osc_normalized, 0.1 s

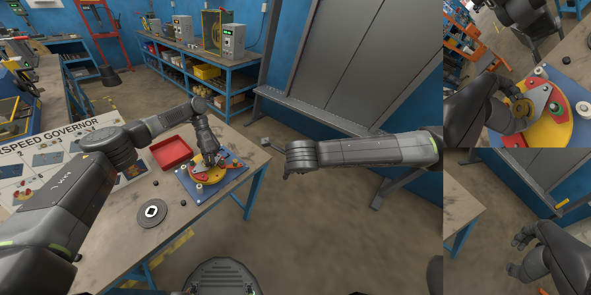R 400 -255 113, 0 0 -100, 75 -67 0, 31, tips 15 24 124, 24 70 126, 6 70 125, -10 40 66, -21 39 60. L 479 60 96, 0 -1 -100, 88 47 0, 32, tips 16 -22 125, 24 -69 126, 7 -70 125, -10 -42 56, -22 -41 51. Base. Head 0 45. Camera 75 -3 580, 70 0 -71, 0 -100 0

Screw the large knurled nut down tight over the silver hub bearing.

[0.000, 0.000, 0.000, 0.000, 0.000, 0.000, 0.34, 0.000, 0.000, 0.000, 0.000, 0.000, 0.000, 0.000, 0.000, 0.000, 0.000, 0.000, 0.000, 0.000, 0.000, 0.000, 0.000, 0.000, 0.000, 0.000, 0.000, 0.000, 0.28, -0.007, 0.001, -0.006, 0.000, 0.000, 0.000, 0.000, 0.000, 0.000, 0.000, 0.000, 0.000, 0.000, 0.000, 0.000, 0.000, 0.000, 0.000, 0.000, 0.000]
